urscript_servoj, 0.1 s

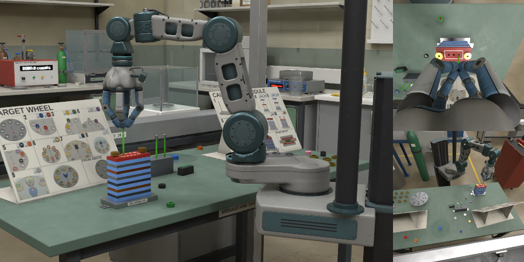R joints -21 17 7 88 -1 86 -10, 570 82 1100, 0 0 -100, 97 25 0, 6, tips 0 -12 157, 13 0 157, 0 13 157, -13 0 157. Torso joints 581. Base. Camera -112 1550 1342, 30 -94 -16, -95 -30 1
servoj([-0.3622, 0.3004, 0.1202, 1.5293, -0.0123, 1.4939, -0.1821])
rq_move(245)
set_thumb([0.000, -0.012, 0.157])
set_index([0.013, 0.000, 0.157])
set_middle([0.000, 0.013, 0.157])
set_ring([-0.013, 0.000, 0.157])
set_torso([0.581])
set_base([0.000, 0.000, 0.0000])

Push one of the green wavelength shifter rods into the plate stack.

servoj([-0.3696, 0.3115, 0.1194, 1.6465, -0.0104, 1.3749, -0.1883])
rq_move(255)
set_thumb([0.000, -0.001, 0.151])
set_index([-0.003, 0.000, 0.148])
set_middle([0.000, -0.005, 0.147])
set_ring([0.006, 0.000, 0.147])
